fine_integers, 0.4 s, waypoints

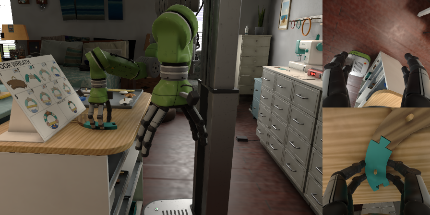R 393 164 16, 0 0 -100, -25 -97 0, 45, tips 18 -30 146, 18 31 146, -18 31 146, -18 -31 146. L 171 619 120, 0 0 -100, 95 33 0, 126, tips 18 74 147, 18 -74 147, -18 -74 147, -18 74 147. Base. Camera 254 1179 359, -10 -96 -26, -100 10 1
39254,16384,1599,31157,-3884,-21,4498,1845,-3003,14633,1842,3095,14645,-1842,3115,14628,-1842,-3097,14621,17100,61898,12004,-18232,-25581,-22,12610,1842,7401,14657,1842,-7404,14655,-1842,-7405,14655,-1842,7408,14653,0,0,0

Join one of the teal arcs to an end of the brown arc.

39240,16395,1538,31161,-3885,-23,5814,1845,-3697,14646,1842,3797,14655,-1842,3821,14638,-1842,-3780,14628,17135,61936,11981,-18233,-25582,-18,12610,1842,7401,14657,1842,-7409,14653,-1842,-7409,14653,-1842,7408,14653,23,-15,1
